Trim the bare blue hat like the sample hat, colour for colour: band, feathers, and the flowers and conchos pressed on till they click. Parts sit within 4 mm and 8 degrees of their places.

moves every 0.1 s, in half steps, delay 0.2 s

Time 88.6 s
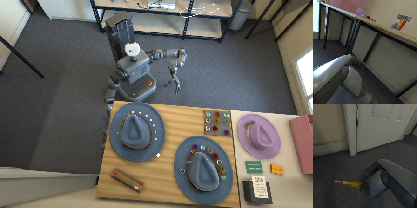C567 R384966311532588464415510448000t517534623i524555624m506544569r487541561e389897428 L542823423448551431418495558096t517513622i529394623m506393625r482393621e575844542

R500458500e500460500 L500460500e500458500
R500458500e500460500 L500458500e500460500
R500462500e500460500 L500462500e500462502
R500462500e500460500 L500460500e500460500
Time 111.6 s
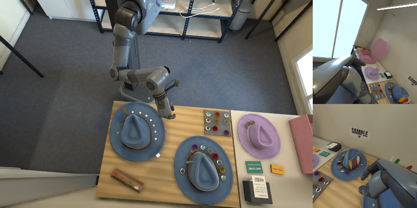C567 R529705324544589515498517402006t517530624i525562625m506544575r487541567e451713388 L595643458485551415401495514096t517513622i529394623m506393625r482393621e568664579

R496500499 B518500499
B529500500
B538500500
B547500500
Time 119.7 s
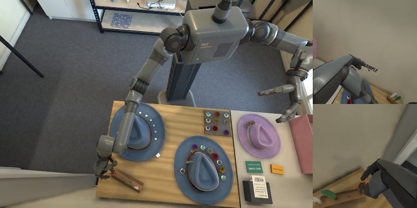C567 R446741249537589471416518448001t517534624i525559625m506544575r487541567e482702360 L614643309421551466457495590096t517513622i529394623m506393625r482393621e701663397

Rt500505500i500495500
Rt500506500i500495500
Rt500503499i500498499
Rt500504498i499496498m500500498r500500498
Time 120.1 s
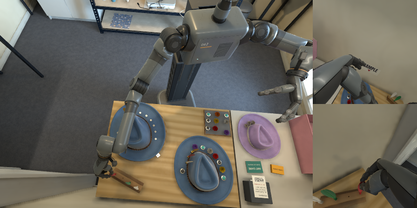C567 R446741249537589471416518448000t517539624i524554625m506544575r487541567e482702360 L614643309421551466457495590096t517513622i529394623m506393625r482393621e701663397

Rm500500497r500500497
Rt501507498i500493498
Rm500500497r500500497
R500486500t501505499i500495499m500500497r500500497
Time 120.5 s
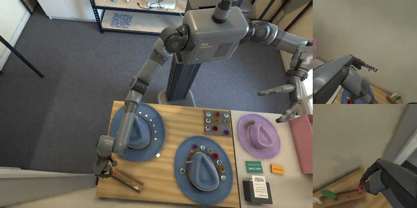C567 R446741249537589471416518448000t517540623i524553625m506544572r487541564e482702360 L614643309421551466457495590096t517513622i529394623m506393625r482393621e701663397

R500466502t501505499
R499450504
R496446511
R490456531e477500527
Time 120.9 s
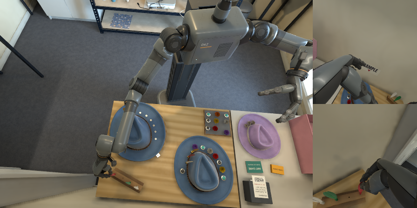C567 R446734250537588471416518448000t516540624i524553625m506544569r487541561e481701361 L614643309421551466457495590096t517513622i529394623m506393625r482393621e701663397

R479476562500496498500
R472492586500492498500
R466496599500492500500
R470500605500490500500t502506498i500494498m500500499r500501500
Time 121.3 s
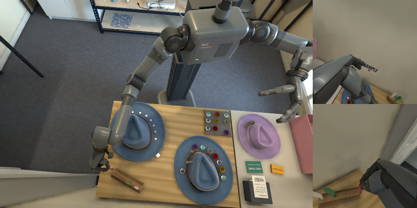C567 R442728262538588472418518446000t516540624i524553625m506544569r487541561e476704371 L614643309421551466457495590096t517513622i529394623m506393625r482393621e701663397

R476500606500486498500t502507498r500501499
R482500604500484498500i500493497m500500498
R488500605502482500500t502508498i500492497r500501498
R495502608502480500500m500500498
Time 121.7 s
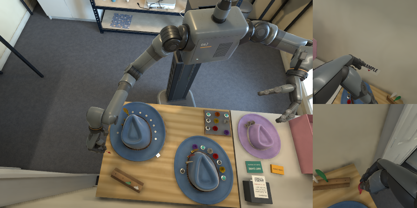C567 R436728282540588474422517440000t517541624i524553625m506544568r487541561e473707386 L614643309421551466457495590096t517513622i529394623m506393625r482393621e701663397

R501502608500476500500
R505502607502474498500m500501498r500500499
R506500605502474498500
R511500600500474500500
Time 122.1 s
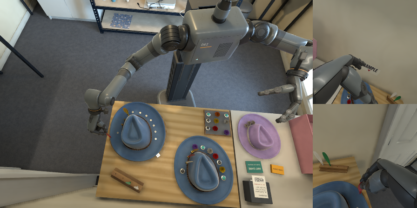C567 R436728308543588482434517427000t517541624i524553625m506544566r487542559e473710410 L614643309421551466457495590096t517513622i529394623m506393625r482393621e701663397

R522502591500478500500
R535500574502484498500
R548498551502490498500
R552498532502494498500
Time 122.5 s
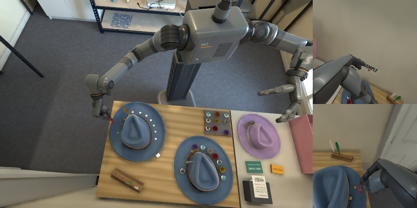C567 R440727328545588489446517417000t517541624i524553625m506545565r487542558e478710425 L614643309421551466457495590096t517513622i529394623m506393625r482393621e701663397

R547498517
R532498507t502506498i499493498
Rt502505498i500495498m500499501r500500501
R502500502m500499502
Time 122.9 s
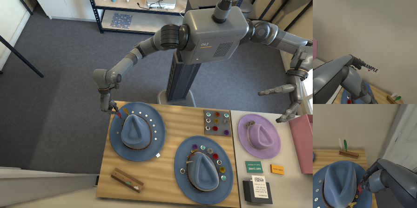C567 R450727333546588490449518416000t517541624i524553625m506545565r487542558e483711431 L614643309421551466457495590096t517513622i529394623m506393625r482393621e701663397

R500500500m500499503r500499502
hold
R504502499
R509508502
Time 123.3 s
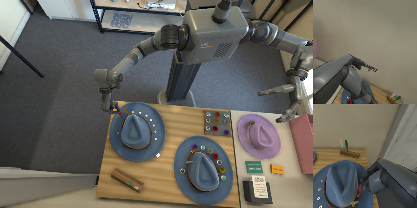C567 R450727333546588490449518416000t517540624i524553625m506544567r487542560e483711431 L614643309421551465457495590096t517513622i529394623m506393625r482393621e701663397

R511512502
R513512501
R509512502
R502512500
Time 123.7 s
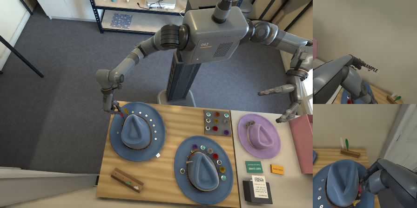C567 R452728333546588491449518416000t517541624i524553625m506544568r487541560e485712432 L614643309421551466457495590096t517513622i529394623m506393625r482393621e701663397

R500512498
R500512498
R500516498
R500522500
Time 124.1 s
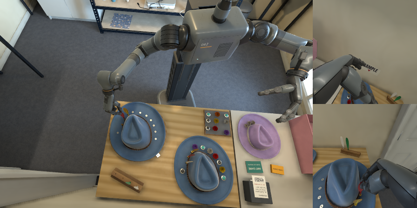C567 R453731333546588490449518416000t517541624i524553625m506544568r487541560e486712432 L614643309421551466457495590096t517513622i529394623m506393625r482393621e701663397

R500524502
R500522502
R500516502
R500508500
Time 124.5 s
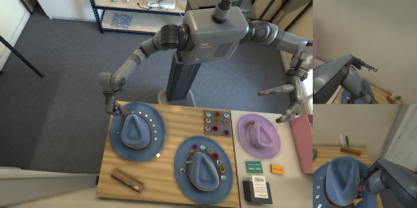C567 R453736333546588491449518416000t517541624i524553625m506544568r487541560e488713433 L614643309421551466457495590096t517513622i529394623m506393625r482393621e701663397

hold
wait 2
Rt501502499i500497499
Rt499500500i500499500
Rt500499500i500501500
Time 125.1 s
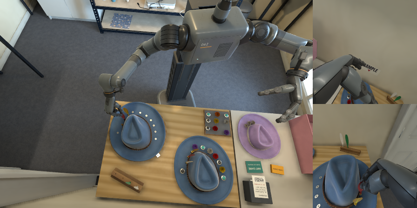C567 R453737333546588491449518416000t517541624i524553625m506544568r487541560e488713433 L614643309421551466457495590096t517513622i529394623m506393625r482393621e701663397

Rt500499500i500502500
Rt501498500i500503500
Rt501497500i501503500
Rt501494500i501506500m500500503r500500502
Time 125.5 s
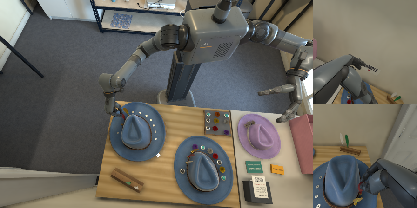C567 R453737333546588491449518416000t516539624i524554625m506544568r487541560e488713433 L614643309421551466457495590096t517513622i529394623m506393625r482393621e701663397

Rt500495500i500504500m500500505r500499504
Rm500500505r500499505
Ri500501500m500500504
Rr500500502
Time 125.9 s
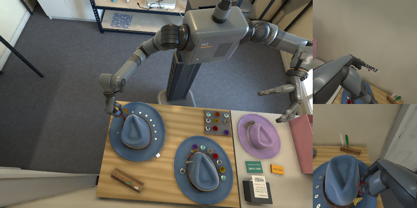C567 R453737333546588491449518416002t517534624i525560625m506544572r487540563e488713433 L614643309421551466457495590096t517513622i529394623m506393625r482393621e701663397

Rr500500501
R496488501r500500501
R488464501
R483446496
